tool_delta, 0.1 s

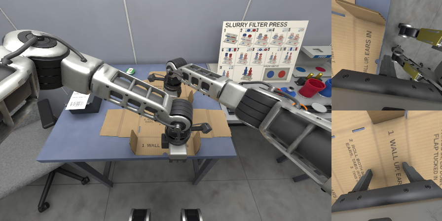R 0 502 425, -18 98 0, 0 0 100, 85. L 32 473 174, 0 99 -10, 0 -10 -99, 0. Base. Head 0 52. Camera 518, 0 79 62, 100 0 0

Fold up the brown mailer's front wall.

R499500506499500499500 L499491527500500500501 B500500500 E499499
